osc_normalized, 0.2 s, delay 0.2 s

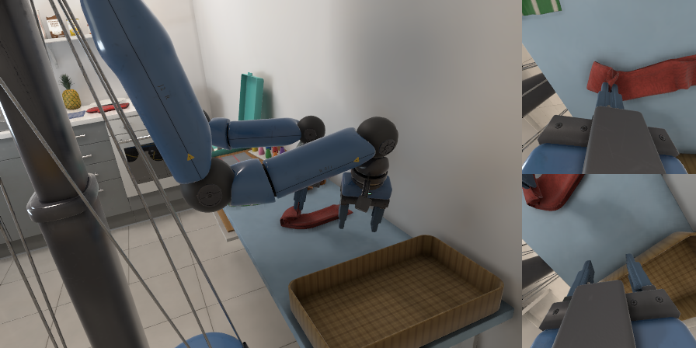R 472 -219 111, 0 25 -97, 87 -48 -13, 60. L 435 16 57, -17 10 -98, 84 -50 -20, 4. Base. Camera 84 -778 540, 27 87 -40, 93 -34 -11

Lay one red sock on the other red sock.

[0.000, 0.000, 0.000, 0.000, 0.000, 0.000, -0.28, 0.018, -0.011, -0.030, -0.012, -0.025, 0.013, 0.28, 0.000, 0.000, 0.000]
